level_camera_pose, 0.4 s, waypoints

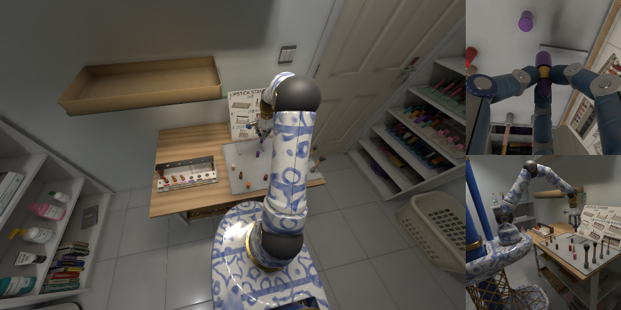R 164 618 583, 5 100 7, 15 -7 99, 10, tips 0 -13 146, 12 7 146, -10 5 146. Base. Head -11 54. Camera 771, 0 80 59, 100 0 0
R541654396505600507515493599010t500500500i500500500m500500500 B500500500 E500500

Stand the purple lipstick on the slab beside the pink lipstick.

R519654385505600506515494599000t500509496i489494495m512494494
